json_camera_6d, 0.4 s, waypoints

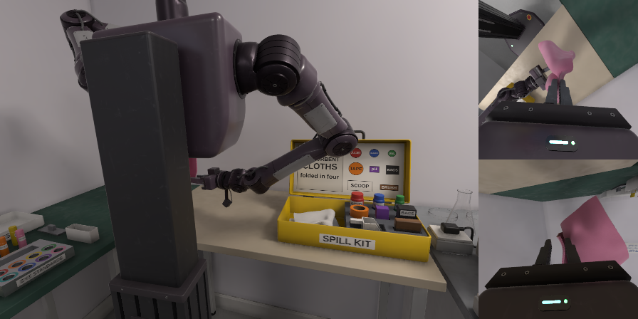R -170 77 1020, -82 1 57, -55 21 -81, 27. L -207 -132 958, 5 97 22, -36 -18 91, 4. Base. Camera 450, -5 -97 -22
{"right": {"position": [-0.170, 0.077, 1.020], "rotation": [0.122, 0.978, 0.167, -0.552, 0.207, -0.808], "gripper": 0.027}, "left": {"position": [-0.207, -0.132, 0.958], "rotation": [-0.930, 0.128, -0.345, -0.364, -0.185, 0.913], "gripper": 0.004}, "base": [0.000, 0.000, 0.000]}

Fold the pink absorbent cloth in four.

{"right": {"position": [-0.170, 0.077, 1.020], "rotation": [0.122, 0.978, 0.167, -0.552, 0.207, -0.808], "gripper": 0.027}, "left": {"position": [-0.207, -0.132, 0.958], "rotation": [-0.928, 0.129, -0.349, -0.368, -0.184, 0.912], "gripper": 0.000}, "base": [0.000, 0.000, 0.000]}
